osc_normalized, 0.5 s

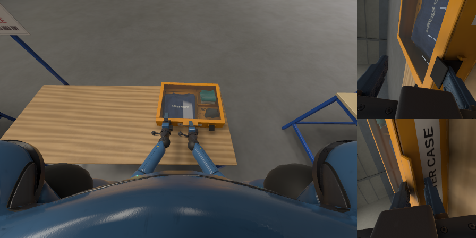R 530 -96 83, 90 0 -44, -44 0 -90, 27. L 550 87 132, 95 -1 -32, -32 0 -95, 92. Base. Head 0 60. Camera 90 0 926, 50 0 -86, 0 -100 0

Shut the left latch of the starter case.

[-0.001, -0.001, 0.002, 0.000, 0.000, 0.000, 0.52, -0.119, 0.001, -0.027, 0.000, 0.000, 0.000, -0.95, 0.002, 0.000, -0.001, 0.000, 0.000]
